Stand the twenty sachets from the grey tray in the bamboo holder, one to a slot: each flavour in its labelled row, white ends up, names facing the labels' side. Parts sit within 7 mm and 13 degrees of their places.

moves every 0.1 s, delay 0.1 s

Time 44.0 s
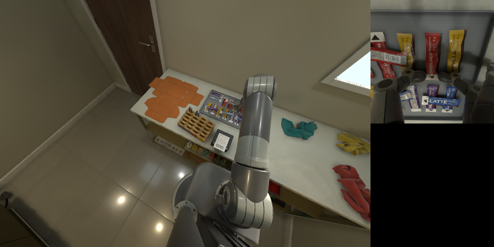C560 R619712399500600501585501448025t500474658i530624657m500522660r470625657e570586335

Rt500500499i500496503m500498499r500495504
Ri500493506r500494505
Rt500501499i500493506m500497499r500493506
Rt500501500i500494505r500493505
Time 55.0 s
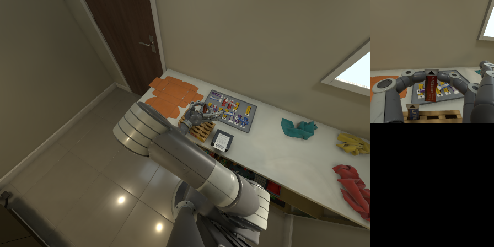C560 R533657373564501577577493436023t500474658i530614665m500520660r470613666e476564285

R498527495495497495500
R501519500
R501508501
hold
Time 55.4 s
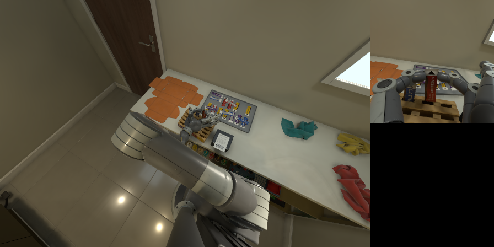C560 R532667371560502580579483441023t500474658i530614665m500520660r470613666e469574285

hold
hold
R501503500501500500500
R500507501
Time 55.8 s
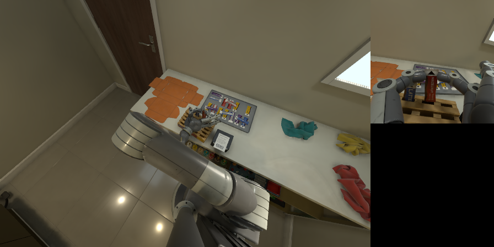C560 R532668371561501580579484440023t500474658i530614665m500520660r470613666e469575286

R497508504
R495507504501501500500
R499506500502501503500
R504508497504500506500
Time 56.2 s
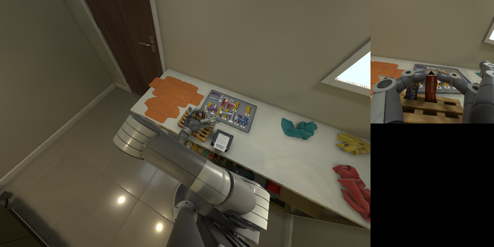C560 R531671372561501579578486439023t500474658i530614665m500520660r470613666e468578287

R507512494505499507500
R508514493506499507500
R506514495504500505500
R503513498502500503500
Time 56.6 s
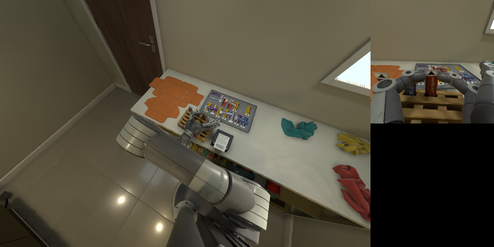C560 R534676369561500580580498439023t500474658i530614665m500520660r470613666e467582289

R501507500
R500502500
hold
hold
R500500499t500501500m500499499
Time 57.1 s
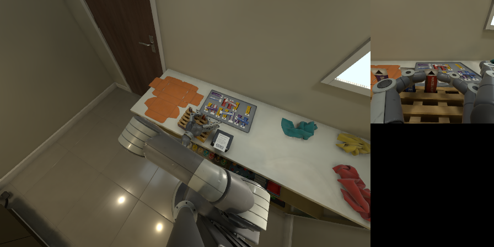C560 R534678369561500580580500439023t500474658i530614665m500520660r470613666e467586290

R499500498t500499500m500499500
R497497496t500498500m500502500
R497493494t500497500m500503500
R502483493500501500500t500496500m500505500
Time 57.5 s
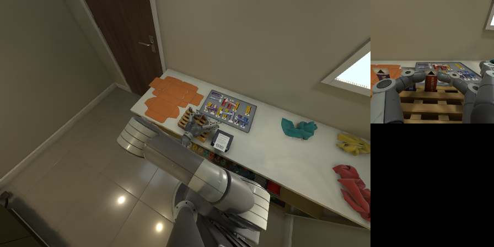C560 R533678368560501580580500440025t500473658i530614665m500521660r470613666e466585289

R511475495499502500500i500505496m500506500r500505496
R532480504493505503500i500508494m500505500r500508494
R550490513486507508500i500509494r500509493
R552497516483507514500i500506495e558444527
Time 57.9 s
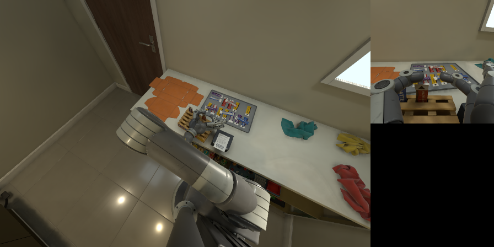C560 R546669369565513575575497434034t500470658i530622660m500528660r470620660e477568292

R546501514482506518500r500504497
R543502513483506521500i500502498
R543503514484505523500i500503497r500501499
R545504514485504524500i500503497
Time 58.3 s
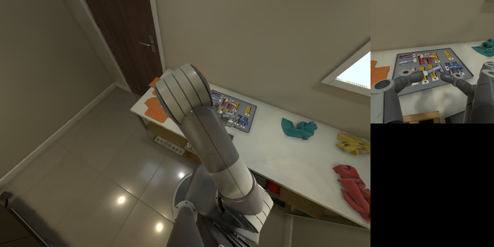C560 R566672375562550561569502428035t500469658i530621661m500528660r470624657e507546299

R546505514486503522500i500505496
R545506514486502521500i500503497
R540506512487500518500
R535507511488498514500i500505496
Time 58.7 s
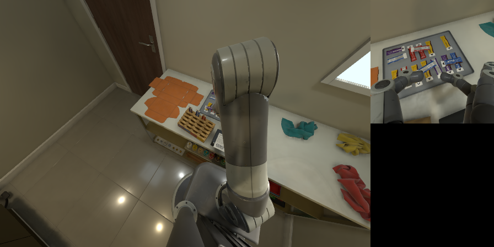C560 R584674380546575548565508424035t500469658i530620661m500528660r470624657e526539300

R533508511489496512500i500505496
R534510513488494511500e510519526
R539512512486493511500i500503497e516525532
R541516512484490510500e526531536
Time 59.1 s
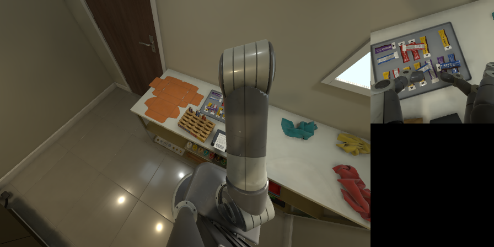C560 R601680385527591533569506428035t500469658i530624658m500528660r470624657e534547313

R541519514482487510500e536538538
R540523513482486509500
R537525511482485507500
R532527510484486505500
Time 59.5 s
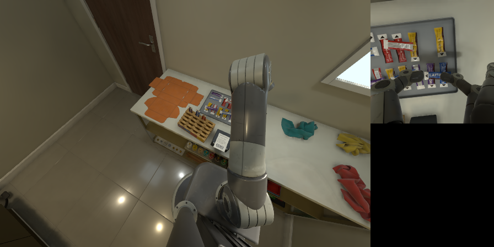C560 R617688390511599513580499441035t500469658i530625657m500528660r470624657e547560325

R528530509488489504500
R521532508492492502500
R513528505496496500500
R505520503
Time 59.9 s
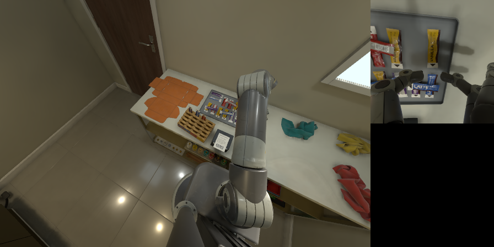C560 R628702393505600496589494454035t500469658i530625657m500528660r470624657e562581335

hold
R501501500
hold
hold
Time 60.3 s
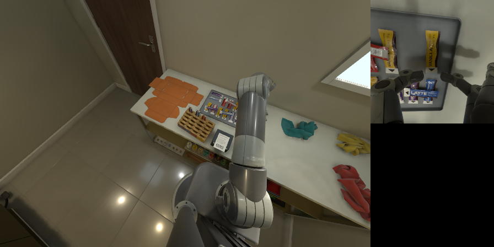C560 R629705393506600496589493454035t500469658i530625657m500528660r470624657e564586336

R501507503
R503513505501499500500
R503516504
R502514502
